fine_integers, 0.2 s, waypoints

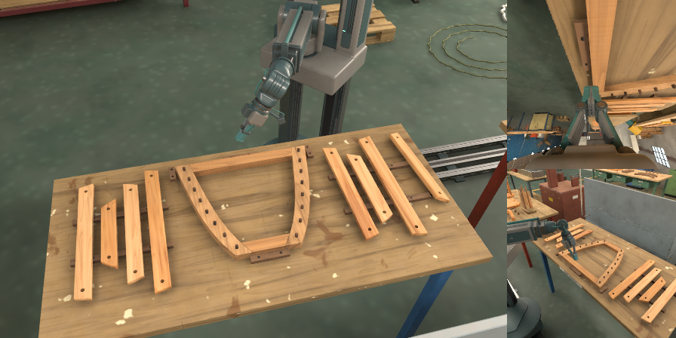R 585 104 117, 37 -34 -86, 67 74 0, 0. Base. Camera 1467 807 1156, -55 -41 -73, -59 81 0
58454,10382,11724,9468,24603,-2560,0,0,0,0

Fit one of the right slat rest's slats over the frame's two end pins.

59724,10217,11524,9182,24899,-2490,4000,-4,3,-4
